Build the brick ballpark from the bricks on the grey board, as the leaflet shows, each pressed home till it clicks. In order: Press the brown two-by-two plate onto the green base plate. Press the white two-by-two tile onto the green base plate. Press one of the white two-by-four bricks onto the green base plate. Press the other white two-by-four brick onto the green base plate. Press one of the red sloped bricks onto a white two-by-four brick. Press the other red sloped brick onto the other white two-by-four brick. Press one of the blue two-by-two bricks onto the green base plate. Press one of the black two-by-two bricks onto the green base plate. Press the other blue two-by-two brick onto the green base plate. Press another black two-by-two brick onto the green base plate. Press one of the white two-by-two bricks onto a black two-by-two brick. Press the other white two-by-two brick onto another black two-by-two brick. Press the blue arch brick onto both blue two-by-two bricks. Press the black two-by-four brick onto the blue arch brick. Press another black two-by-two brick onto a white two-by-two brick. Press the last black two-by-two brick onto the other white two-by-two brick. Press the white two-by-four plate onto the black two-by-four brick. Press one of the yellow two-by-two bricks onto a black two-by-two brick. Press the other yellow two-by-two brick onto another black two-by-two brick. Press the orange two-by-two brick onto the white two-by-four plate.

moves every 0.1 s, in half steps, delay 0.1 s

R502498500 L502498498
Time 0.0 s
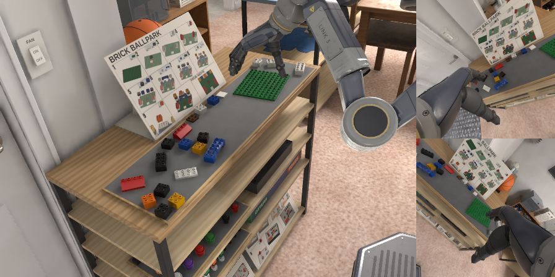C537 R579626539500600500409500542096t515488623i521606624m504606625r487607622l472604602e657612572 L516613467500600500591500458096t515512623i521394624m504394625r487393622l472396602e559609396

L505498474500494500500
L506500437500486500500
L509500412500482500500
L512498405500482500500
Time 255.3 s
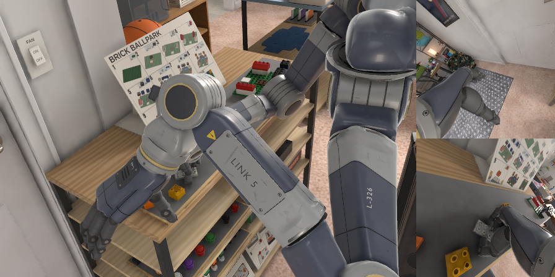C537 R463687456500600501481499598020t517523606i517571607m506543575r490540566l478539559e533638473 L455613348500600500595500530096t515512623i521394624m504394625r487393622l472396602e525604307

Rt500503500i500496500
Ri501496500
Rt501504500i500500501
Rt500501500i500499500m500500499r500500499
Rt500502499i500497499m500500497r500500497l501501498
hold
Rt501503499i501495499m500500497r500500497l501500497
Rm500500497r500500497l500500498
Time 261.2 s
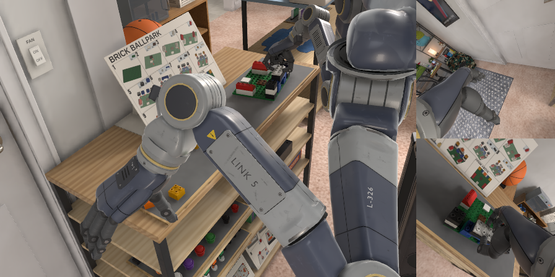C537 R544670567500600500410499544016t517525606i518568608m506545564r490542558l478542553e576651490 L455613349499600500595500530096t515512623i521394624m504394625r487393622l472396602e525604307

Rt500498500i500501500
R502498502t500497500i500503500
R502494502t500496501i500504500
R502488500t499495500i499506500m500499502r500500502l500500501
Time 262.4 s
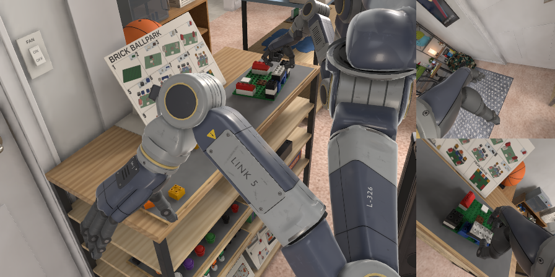C537 R544666567500600500410500544025t516519607i516574608m506544574r490542564l479539559e576650492 L455613349500600500595500530096t515512623i521394624m504394625r487393622l472396602e525604307

Ri501488500
Ri501495500
Rt500501500
Rt500499498i501494497m500500499r500500499l501500499
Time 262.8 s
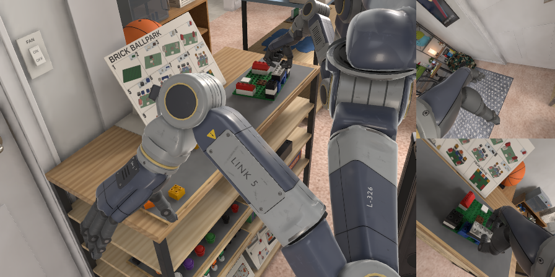C537 R544666567500600500410500544008t517530607i518563608m506543574r490540566l478539560e576650492 L455613349499600500595500530096t515512623i521394624m504394625r487393622l472396602e525604307

Rt500496500i500497500m499500500r501500500l501500500
Rt501502500m500500501
Rt501507498i501495498m500500499r500500499l500500499
Rt502516493i503487493m500500497r500500497l500500498
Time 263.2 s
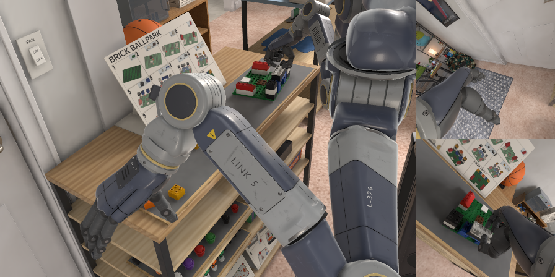C537 R544666567500600500410500544009t517529607i518561608m506543574r491540566l479539559e576650492 L455613349500600500595500530096t515512623i521394624m504394625r487393622l472396602e525604307

Rt500501500i500499500m500501500r499500500l500501500
Ri498506503m500500502l500500501
Rt499494503m500500502r500500502
hold
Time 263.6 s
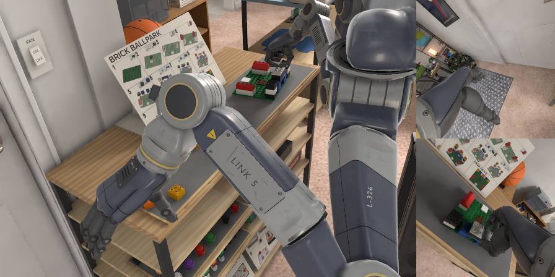C537 R544666567500600500410500544000t518536605i519557606m506544574r490540565l479539559e576650492 L455613349500600500595500530096t515512623i521394624m504394625r487393622l472396602e525604307

Rt500499501
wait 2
R502502500
hold
R502502500
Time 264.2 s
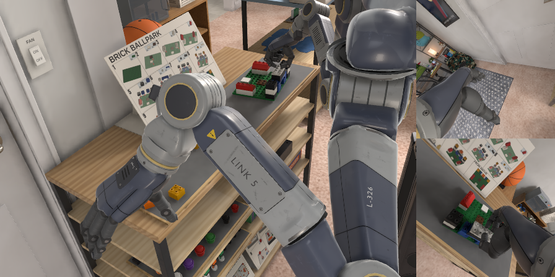C537 R544666567500600500410500544004t518533607i518561607m506544574r490540566l479539559e576650492 L455613349500600500595500530096t515512623i521394624m504394625r487393622l472396602e525604307

R502504502
R502506502
R502508500
R502512500
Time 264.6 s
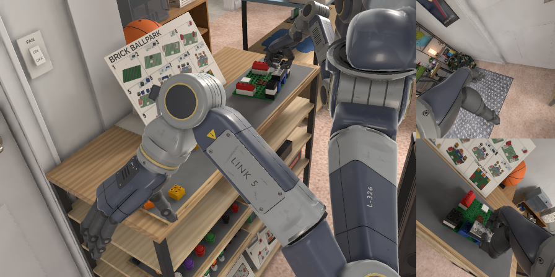C537 R544667567500600500410500544004t518533606i518561607m506544574r490540566l479539559e576650492 L455613349500600500595500530096t515512623i521394624m504394625r487393622l472396602e525604307

R502518500
R502524500
R502530500
R502536498t500498502i500501502
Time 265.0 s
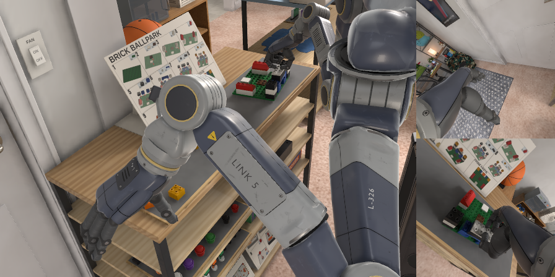C537 R544668567500600502410499544003t518534604i518561606m506544574r490540566l479539559e576650491 L455613348499600500595500530096t515512623i521394624m504394625r487393622l472396602e525604307

R502538498t500497503
Rt500498503i499502502
R503536497t500501502i500499501m500500499r500500499
Rt500504501i500496500m500500497r500500497l501501498
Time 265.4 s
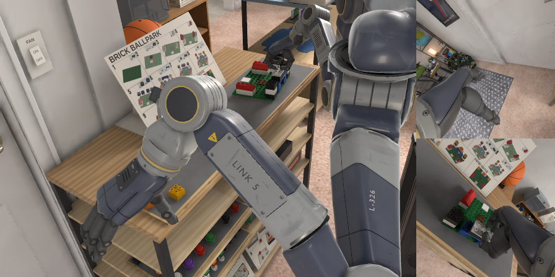C537 R544669567500600503410499544003t518535603i518561605m506544574r490540566l479539559e576650490 L455614348499600500595500531096t515512623i521394624m504394625r487393622l472396602e525604307

Rt501507500i501492499
R502530498t501508499i501491498m500500498
R502510498t501503502i501496500
R505480495t500490506i499505504m500500502r500500502l500499501
R507446494t499484506i498511505l500500502
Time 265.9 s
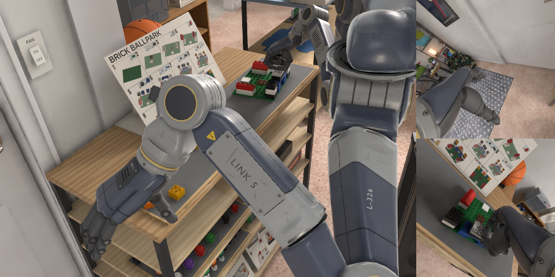C537 R544669568500600501410500544000t518542601i519557603m506544571r490540563l479540557e576650491 L455614349500600500595500530096t515512623i521394624m504394625r487393622l472396602e525604307

R505424497t499486503i498511503m500500502l500500502
R502448498t499491501m500500502r500500501l500500501
R500482498t499496500m500500501
hold
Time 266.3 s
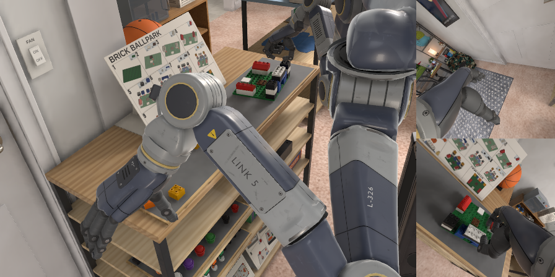C537 R545658567500600501410500544016t517526607i517569608m506543574r490540565l479539559e576649496 L455613348499600500595501530096t515512623i521394624m504394625r487393622l472396602e525604307

hold
hold
hold
hold
hold
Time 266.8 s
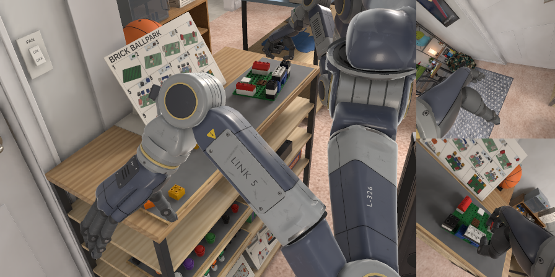C537 R544658567500600500410500544018t517524607i517570608m506543574r490540566l479539559e576649496 L455613349499600500595500530096t515512623i521394624m504394625r487393622l472396602e525604307

hold
Rt500500501i500501502m500500501
Rt501495508i500508510m499501511
Rt501482516i501522516m499512532
Rt500471515i503530513m499541546
Rt500472508i506525505m501554538
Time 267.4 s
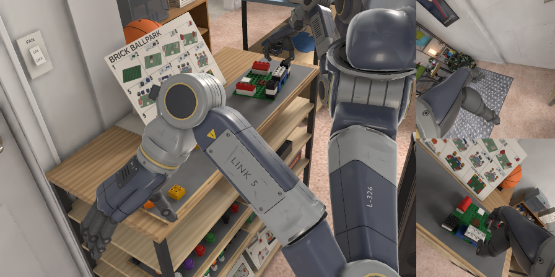C537 R544658567500600500410500544040t518513620i517587623m505548598r490540566l479539559e576649496 L455613349500600500595500530096t515512623i521394624m504394625r487393622l472396602e525604307

Rt498481501i505512500m501547517
Ri504504499m501527502
Rt498497499
hold
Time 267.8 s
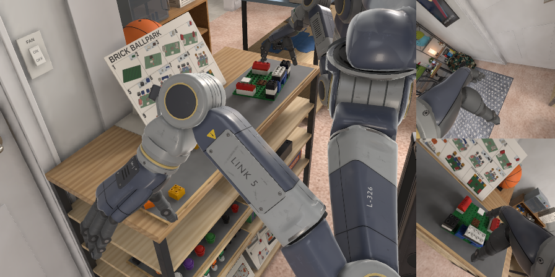C537 R544658567500600500410500544096t516489623i523604625m506604626r490540566l479539559e576649496 L455613349500600500595500530096t515512623i521394624m504394625r487393622l472396602e525604307

R493500489t499512501i500493500m500492499
R475498471500502500500t500517501i500489500m500488500
R456498450i500489500m500488500
R440502433500502500500t500512500i500489500m500487501
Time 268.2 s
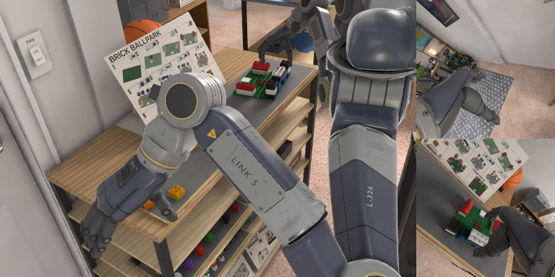C537 R541658563501600500411500545079t515502624i523594625m506596625r490540566l479539559e575650494 L455613349499600500595501530096t515512623i521394624m504394625r487393622l472396602e525604307

R430504423500502502500i500495500m500488500
R427506422500504502500i500496500m500495500
R428506424i500496500m500497500
R428508424498502500500t500505500i500498500m500498500
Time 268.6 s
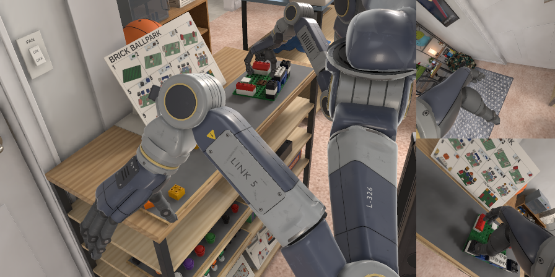C537 R525659546500600501412500547061t515510624i523587625m506585625r490540566l479539559e575652482 L455613349500600500595500531096t515512623i521394624m504394625r487393622l472396602e525604307

R430508423t500501500i500498500m500498500
R430508423500502500500t500505500i500497500m500497500
R428510424t500498500i500498500m501500500
R427510422500502502500
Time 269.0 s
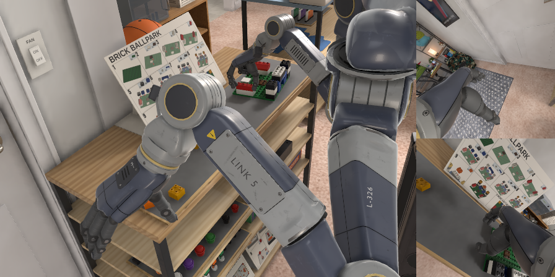C537 R509661529501600500412501548054t515514624i523583626m506582625r490540566l479539559e577652475 L455613349499600500595500530096t515512623i521394624m504394625r487393622l472396602e525604307

R429512422m500501500
R430512423498502502500
R428512426498504502500
R430514425
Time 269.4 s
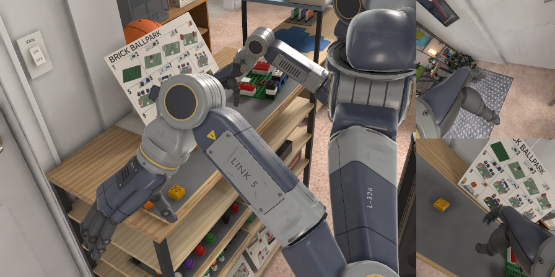C537 R492663512500600500413500549057t515511624i523582626m506583625r490540566l479539559e578652476 L455613348499600500595500530096t515512623i521394624m504394625r487393622l472396602e525604307

R430516425500502500500
R430518425500502500500e456494543
R436518432
R449520444
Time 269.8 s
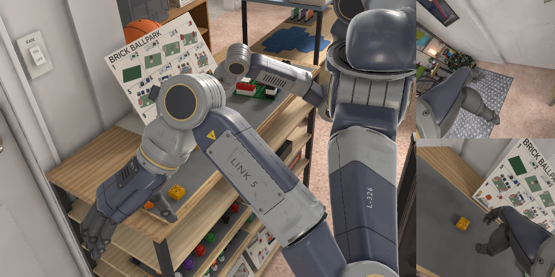C537 R476667496501600500414501551057t515511624i523582626m506583625r490540566l479539559e570651484 L455613348500600500595500530096t515512623i521394624m504394625r487393622l472396602e525604307

R462522457
R481524478
R494518491
R502510498
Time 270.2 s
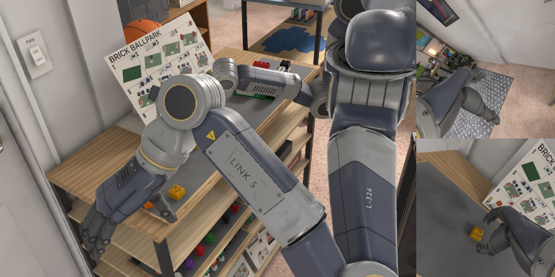C537 R469672488501600500414501551057t515511624i523582626m506583625r490540566l479539559e564650487 L455613348500600500595500530096t515512623i521394624m504394625r487393622l472396602e525604307

hold
hold
R500498502
hold
R502504502t500505500i500495500m500495500
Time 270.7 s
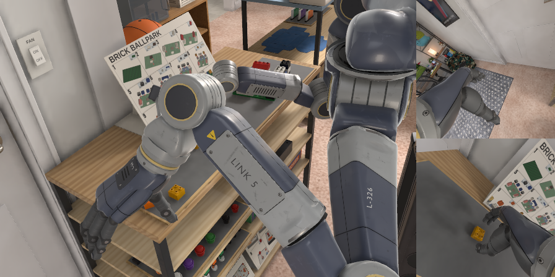C537 R469673488500600500414500551057t515511624i523582626m506583625r490540566l479539559e564650487 L455613348500600500595500530096t515512623i521394624m504394625r487393622l472396602e525604307

R501514504500502502500
R499524506t500505500i500495500m500495500
R501528504t500504500i500495500m500495500
R502524502t500504500i500495500m500495500
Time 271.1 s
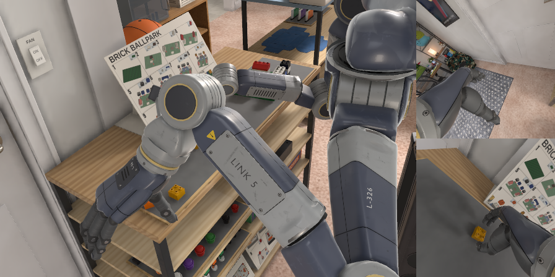C537 R468676488500600500414500552048t515515624i523578626m506578625r490540566l479539559e565650486 L455613348500600500595500530096t515512623i521394624m504394625r487393622l472396602e525604307

R502518502t500504500i500495500m500495500
R502510502t500504500i500494500m500495500
R502504502t500504500i500495500m500495500
Rt500504500i500494500m500495500
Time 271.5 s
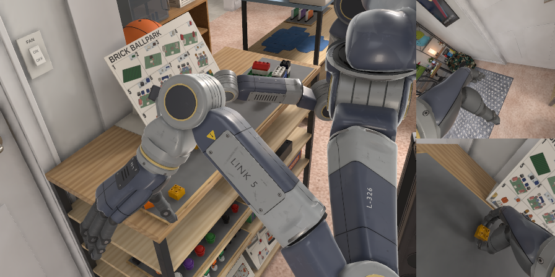C537 R468680488500600500414500552037t515520624i523571626m506572625r490540566l479539559e567651485 L455613348500600500595500530096t515512623i521394624m504394625r487393622l472396602e525604307

Rt500504500i500494500m500495500
Rt500505500i500494500m500495500
Rt500504499i500497499m500498499
Rt501514497i499494498m500495498r500501498l500500498
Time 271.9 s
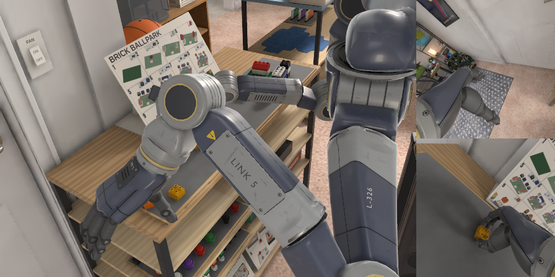C537 R468680488500600500414500552029t515523625i524566626m506567626r490540566l479539559e567651485 L455613348500600500595500530096t515512623i521394624m504394625r487393622l472396602e525604307

Rt502523493i499490496m500491495r500500497
Rt502525492i498488496m499489495l501500497
Rt502525492i498487496m499488495r500500497
Rr500500497l501501498
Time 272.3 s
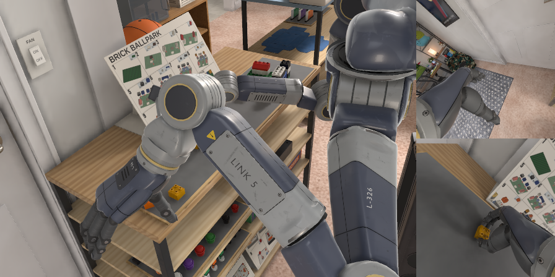C537 R468680488500600500414500552026t515525624i524566625m506566625r490540563l479539557e567651485 L455613348500600500595500530096t515512623i521394624m504394625r487393622l472396602e525604307

R505488505t502524493m500488496r500500497l500500498
R511462512i499486496r500500497l500500498
R525444527
R546442551500498500500r500501498l500501498
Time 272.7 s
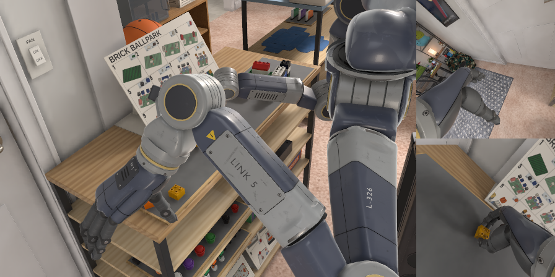C537 R469677489500600500414500552026t515525624i523565625m506566625r491540560l479539554e567651485 L455613348500600500595500530096t515512623i521394624m504394625r487393622l472396602e525604307

R562450568
R570460577
R571470580500498500500i498487496r499501498l500501498
R571476580
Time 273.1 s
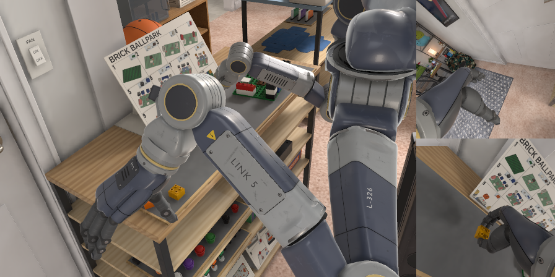C537 R481666503499600500414499551026t515525624i524565625m507566625r491541558l479540553e573652482 L455613348500600500595500530096t515512623i521394624m504394625r487393622l472396602e525604307

R571478580500498498500
R574482582r500502499
R574484582
R574486582500498500500
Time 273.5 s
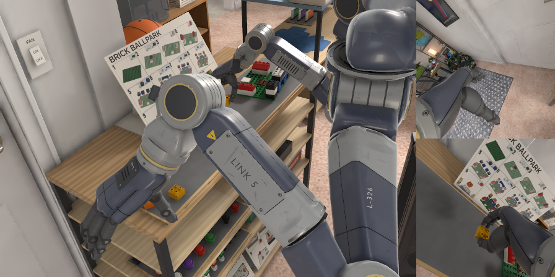C537 R496661520500600500413500550026t515525624i524565625m507566625r490542556l478541551e577652478 L455613348500600500595500530096t515512623i521394624m504394625r487393622l472396602e525604307

R574488582
R574490584
R572492584500498500500
R574494582
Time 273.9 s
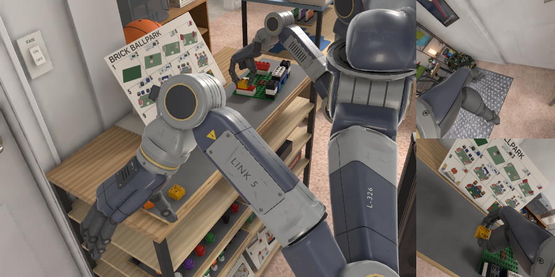C537 R512658538499600500413499549026t515525624i524565625m507566625r490543556l478541551e576652479 L455613349500600500595500530096t515512623i521394624m504394625r487393622l472396602e525604307

R574496582e500494545
R574496582502500498500
R576498582502498498500
R574500582
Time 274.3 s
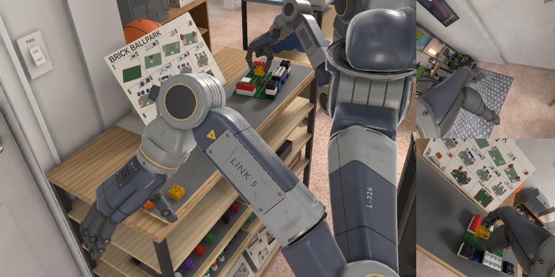C537 R528657556500600500412500548026t515525624i524565625m507566625r490543556l478541551e575651489 L455613349500600500595500530096t515512623i521394624m504394625r487393622l472396602e525604307

R574502582
R571502578500500500500
R565506572
R557510561
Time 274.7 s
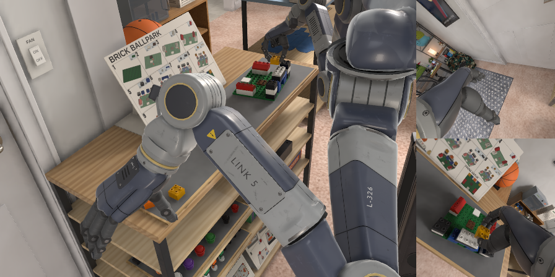C537 R544658574500600500412500547026t515525624i524565625m507566625r490543556l478541551e576647501 L455613349500600500595500530096t515512623i521394624m504394625r487393622l472396602e525604307

R541514544
R524516523
R510516508
hold
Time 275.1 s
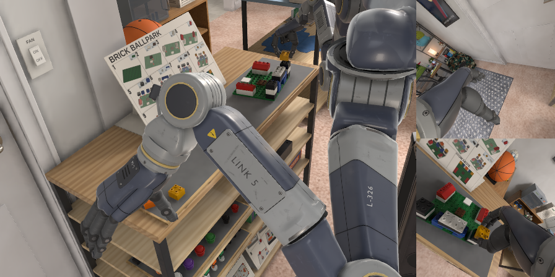C537 R553661584499600500412500547026t515525624i524565625m507566625r490543556l478541551e578644508 L455613349499600500595500530096t515512623i521394624m504394625r487393622l472396602e525604307

Rt503525493l500501500
hold
hold
R502502500
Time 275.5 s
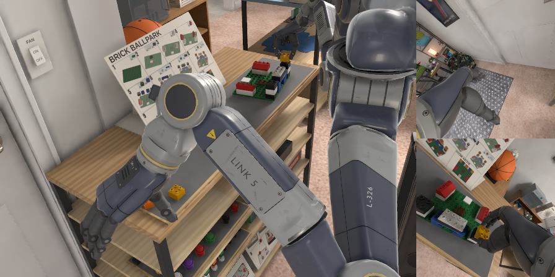C537 R553662584500600500412500547026t516525624i524565625m506566625r490543556l478542551e578645507 L455613349500600500595500530096t515512623i521394624m504394625r487393622l472396602e525604307

R500506498500498500500
R500506498
R500504500
R502506500
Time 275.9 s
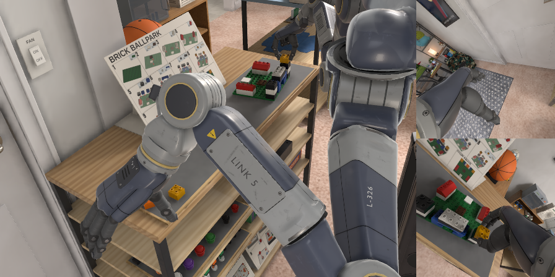C537 R552663584500600500411500546026t516525625i524565625m506566625r490543556l478542551e578645507 L455613349499600500595500530096t515512623i521394624m504394625r487393622l472396602e525604307

R502506500
hold
R502506500
hold
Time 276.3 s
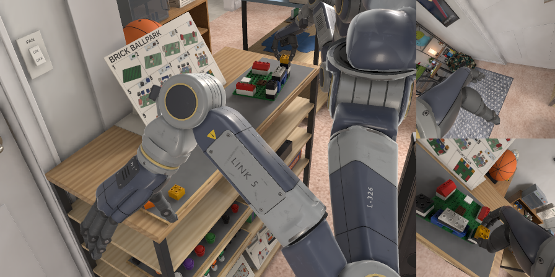C537 R552664584500600501411500546026t516525624i524565625m506566625r490543556l478542551e578645507 L455613349499600500595500530096t515512623i521394624m504394625r487393622l472396602e525604307

hold
R502510500
R502514500
R502520498
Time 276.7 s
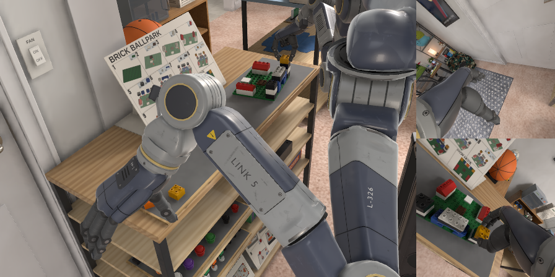C537 R552664584500600501411499546026t516524625i524565625m506565625r490543556l478542551e578645507 L455613348500600500595500530096t515512623i521394624m504394625r487393622l472396602e525604307

R502526500
R502522500
hold
hold
